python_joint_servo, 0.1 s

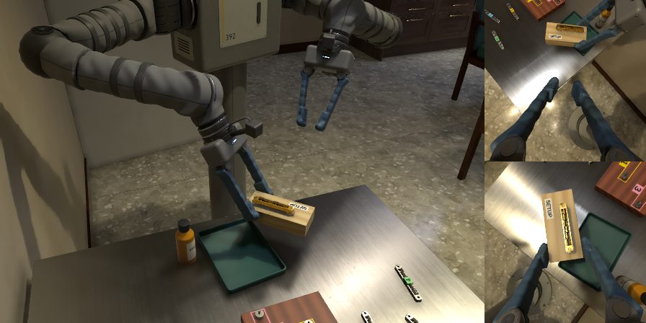R joints 89 71 -97 109 -117 62 -2, 581 -342 92, 46 23 -86, 45 -89 0, 59. L joints 78 9 -67 93 100 -95 -140, 540 -154 198, 22 -50 -84, -92 -39 -1, 26. Camera 1074 -766 623, -66 51 -55, 62 79 0
right.servo_j([1.558, 1.240, -1.697, 1.902, -2.038, 1.074, -0.035])
right.gripper.move(0.059)
left.servo_j([1.366, 0.162, -1.173, 1.632, 1.747, -1.651, -2.442])
left.gripper.move(0.026)

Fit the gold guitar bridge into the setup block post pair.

right.servo_j([1.550, 1.262, -1.698, 1.973, -2.234, 1.138, 0.278])
right.gripper.move(0.049)
left.servo_j([1.366, 0.162, -1.174, 1.632, 1.746, -1.651, -2.441])
